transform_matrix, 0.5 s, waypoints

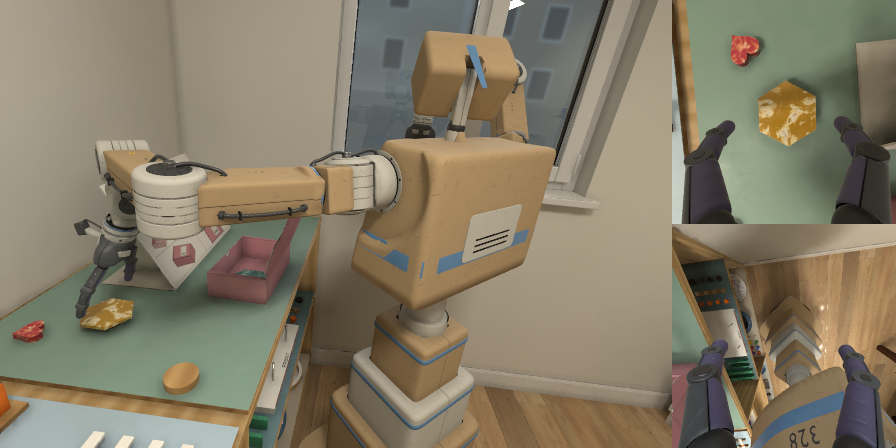R 291 -205 298, -3 3 -100, -76 -65 0, 126, tips 0 -75 146, 0 74 147. L 311 669 92, 23 25 -94, 75 -67 0, 118, tips 0 67 146, 0 -67 147. Base. Camera -445 662 530, 74 -56 -37, -58 -81 8
right matrix: 0.648 -0.761 -0.026 0.291 -0.761 -0.648 0.026 -0.205 -0.037 0.002 -0.999 0.298; gripper: 0.126; thumb: 0.000 -0.075 0.146; index: 0.000 0.074 0.147
left matrix: 0.626 0.746 0.227 0.311 0.702 -0.666 0.254 0.669 0.340 0.000 -0.940 0.092; gripper: 0.118; thumb: 0.000 0.067 0.146; index: 0.000 -0.067 0.147
base: 0.000 0.000 0.000

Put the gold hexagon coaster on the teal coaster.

right matrix: 0.648 -0.761 -0.027 0.292 -0.761 -0.648 0.026 -0.205 -0.038 0.004 -0.999 0.298
left matrix: 0.624 0.747 0.230 0.322 0.702 -0.665 0.255 0.674 0.344 0.002 -0.939 0.039; gripper: 0.117
